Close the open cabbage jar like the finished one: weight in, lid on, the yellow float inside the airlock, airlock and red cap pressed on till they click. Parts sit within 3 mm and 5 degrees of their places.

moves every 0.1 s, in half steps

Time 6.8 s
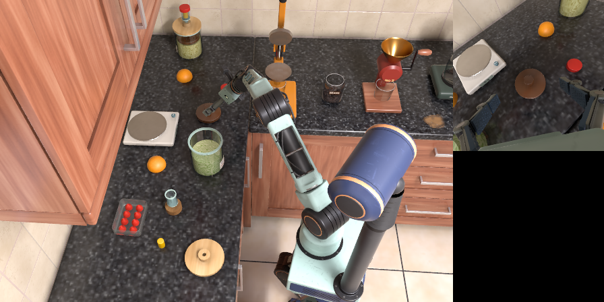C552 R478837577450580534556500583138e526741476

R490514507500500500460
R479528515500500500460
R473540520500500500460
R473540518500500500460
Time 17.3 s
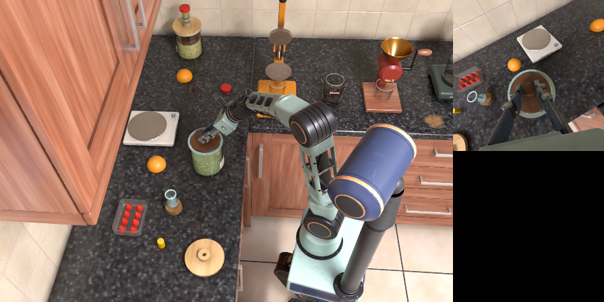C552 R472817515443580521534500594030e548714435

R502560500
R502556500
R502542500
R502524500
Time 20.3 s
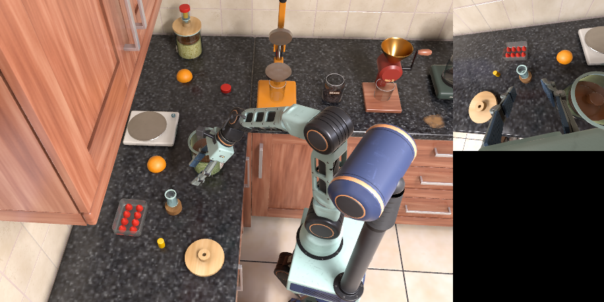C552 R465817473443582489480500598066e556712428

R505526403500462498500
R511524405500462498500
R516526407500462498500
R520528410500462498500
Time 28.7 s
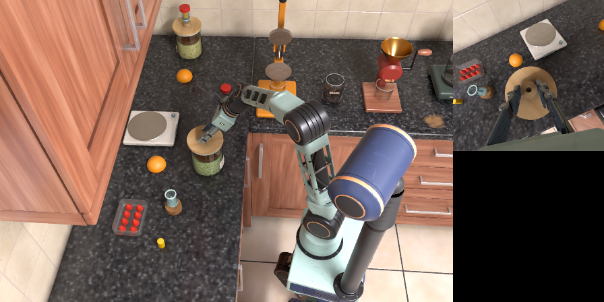C552 R472815516448584514526500596039e545715438

R500504500500500498523
hold
R500502500500500500500
hold
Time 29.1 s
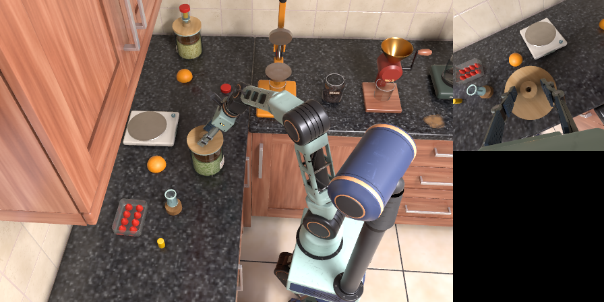C552 R472816516448584514526500596062e544715438

hold
hold
R504478498
R508454497
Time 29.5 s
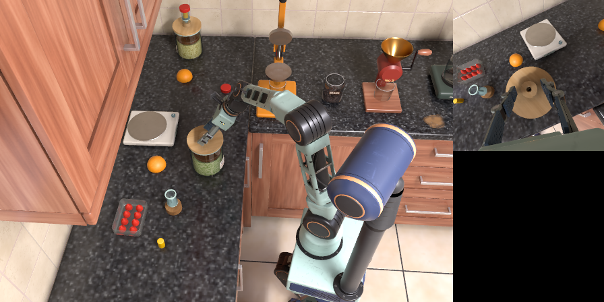C552 R472812516448584514526500596062e545715437

R508434495
R501432492500498500487
R484456475500494500500
R467490456500488500500
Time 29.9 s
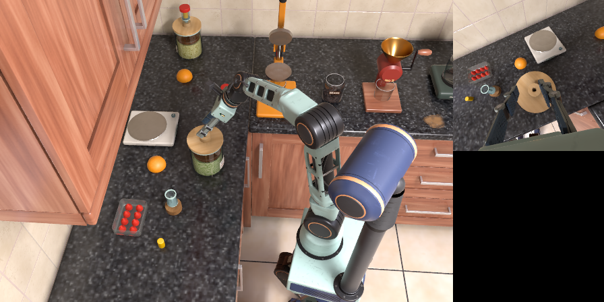C552 R471801512447584513523500597049e551713433

R451518433500482500500
R446532420500480500500
R446538410500480502500
R450538407500480502500
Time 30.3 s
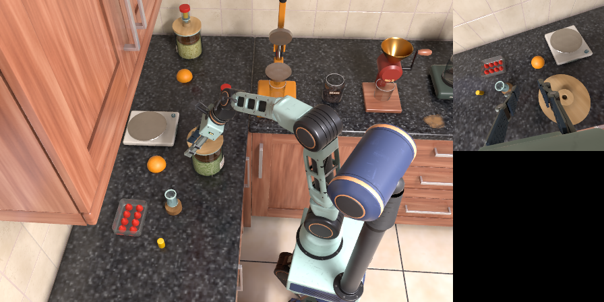C552 R459808494446584505509500600049e550713431

R453538405500478502500
R457536405498478502500
R463538402498478500500
R467538400500478500500
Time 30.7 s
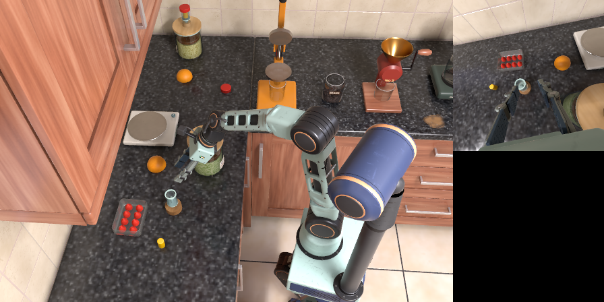C552 R450816473445584496493500600049e548713430

R471538396500476502500
R477536399500478502500
R481538399498478502500
R485540397498478500500
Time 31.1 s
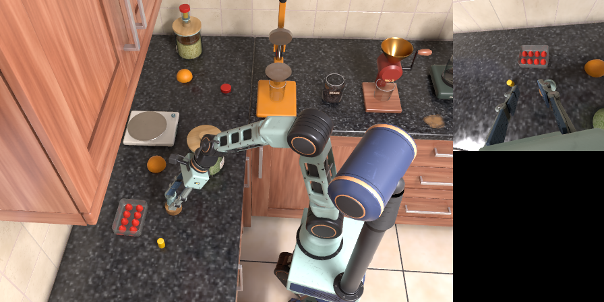C552 R445825451446583487476500597049e545713428

R489540399498478500500
R494540410500480502500
R496540438500486502500
R494538466
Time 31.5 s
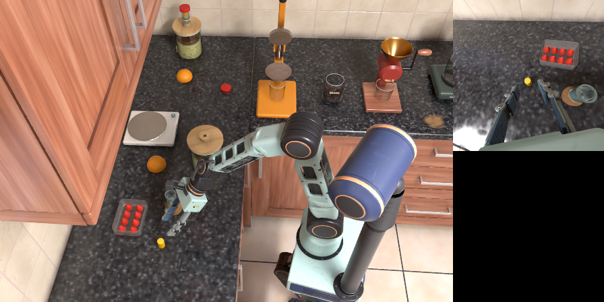C552 R443834434447583480464499593049e541715427

R493526486498498500500
R496512496
R498502500
hold
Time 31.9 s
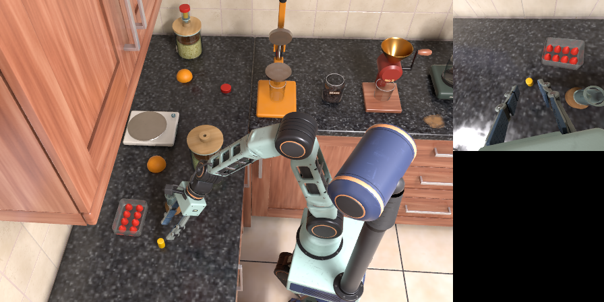C552 R442836433447582479464500593049e537716428

hold
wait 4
R490516497
R477532492
R469546490
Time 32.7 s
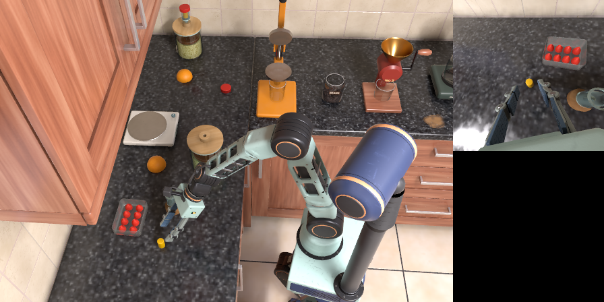C552 R440840432447582479464500593049e533717428

R467548488
R473538492e454522501
R481528493e470516498
R490516495e482510501
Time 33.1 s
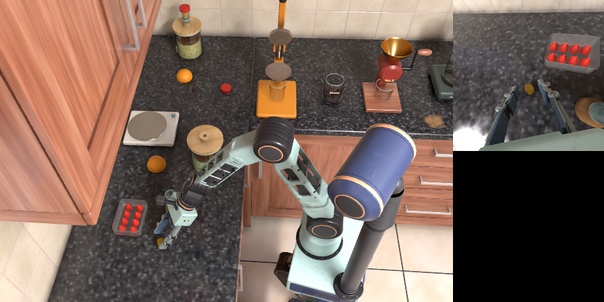C552 R434848430447582479464500593049e524722429

R496508498e490504503
R498502498e496500502
hold
hold
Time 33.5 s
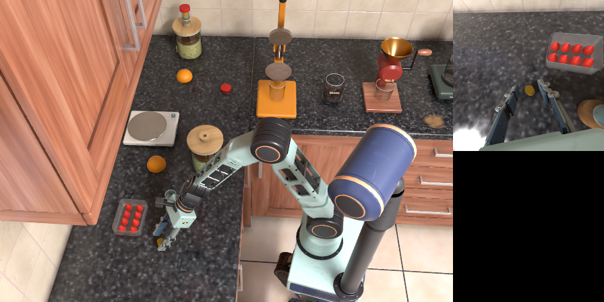C552 R433849430447582479464500593049e522722430

R500500500500500500470
hold
hold
hold
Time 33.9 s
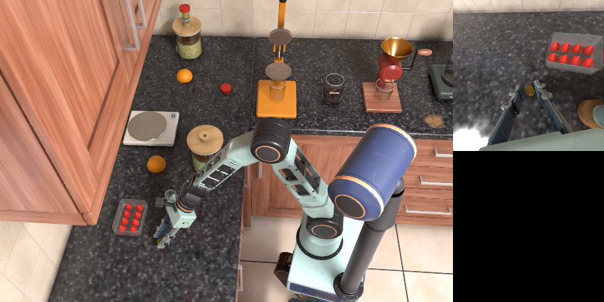C552 R433849430447582479464500593024e522722430

hold
hold
hold
R500500500500500500496
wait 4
R500478500
R500452502
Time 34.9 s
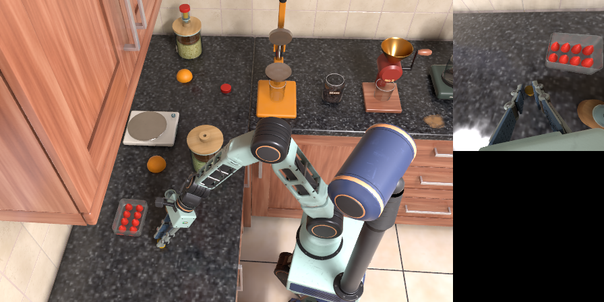C552 R433848430447582479464500593022e523721429

R501426512500502500500
R498412524500506500500
R499414548500512500500
R501426570500516500500
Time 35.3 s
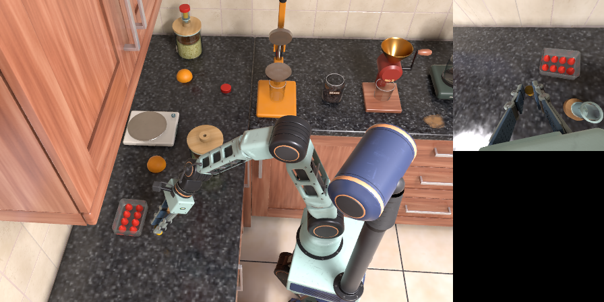C552 R434830436446582482468500595022e535716426

R504442590500522500500
R509456598500524500500
R513464595500524500500
R518476585500520500500
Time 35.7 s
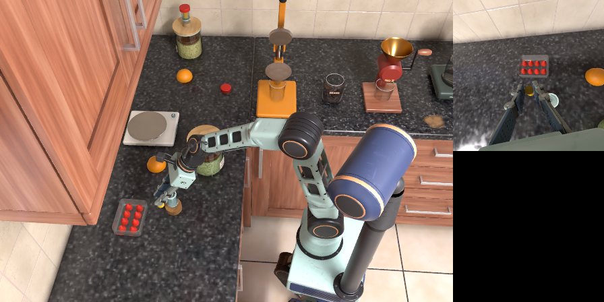C552 R436820455444582491484500599022e540715427

R521492567500514500500
R521508543500508500500
R515514521
R509510507
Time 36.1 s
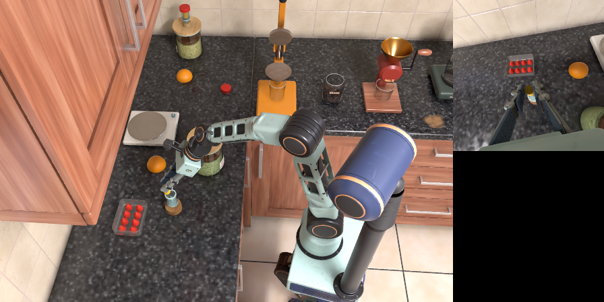C552 R440820466443582494491501600022e541714429

hold
hold
R500500500
hold
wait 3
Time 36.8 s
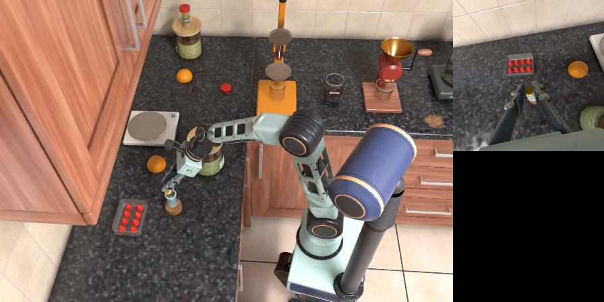C552 R440820466443582495491500600022e541714429

R506514504502500500500
R510526505
R506528504
R502524502500500498500
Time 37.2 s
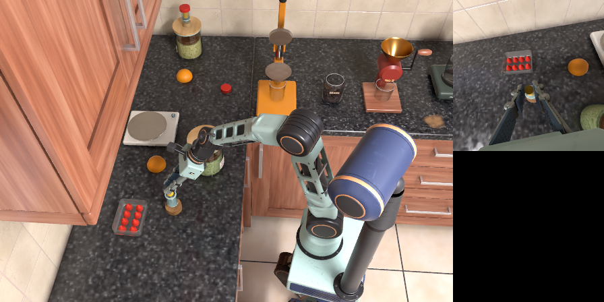C552 R442825467444582495491500600022e540715430

R500522500
R500520500
R502520500
R502518500
